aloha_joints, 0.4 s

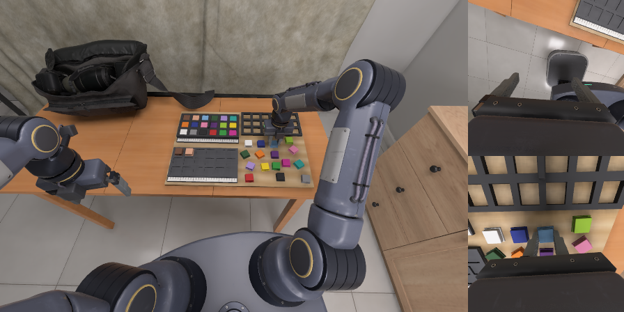R joints 8 47 0 86 -27 47 18, 530 -273 31, 0 0 -100, -12 -99 0, 29. L joints -19 -12 -16 122 -25 73 12, 288 277 252, 0 0 -100, 0 -100 0, 110. Torso joints 466. Base. Camera 42 -12 717, 54 -9 -83, -17 -99 0
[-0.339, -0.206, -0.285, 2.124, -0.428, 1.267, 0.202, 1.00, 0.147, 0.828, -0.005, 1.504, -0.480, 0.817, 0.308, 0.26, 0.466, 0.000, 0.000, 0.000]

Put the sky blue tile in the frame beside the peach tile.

[-0.339, -0.206, -0.286, 2.124, -0.428, 1.266, 0.201, 1.00, 0.039, 0.787, -0.004, 1.509, -0.462, 0.896, 0.395, 0.00, 0.466, 0.000, 0.000, 0.000]
